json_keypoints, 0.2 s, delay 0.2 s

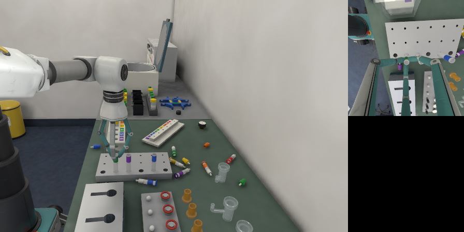R 474 -150 92, 0 0 -100, 87 -50 0, 9, tips 0 -10 198, 11 6 198, -10 5 198. Base. Camera 569 -812 541, 13 91 -40, 99 -11 8
{"arm": {"points": [474.1, -150.4, 212.3, 461.0, -142.8, 92.3, 486.5, -157.4, 92.2], "thumb": [0.0, -9.7, 197.9], "index": [10.7, 6.3, 198.2], "middle": [-9.8, 5.1, 198.4]}, "base": [0.0, 0.0, 0.000]}

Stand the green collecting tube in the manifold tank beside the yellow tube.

{"arm": {"points": [474.2, -150.4, 224.1, 456.3, -140.1, 104.1, 491.3, -160.1, 104.0], "thumb": [0.0, 9.8, 189.9], "index": [-16.3, -9.2, 185.4], "middle": [17.5, -10.1, 184.7]}}
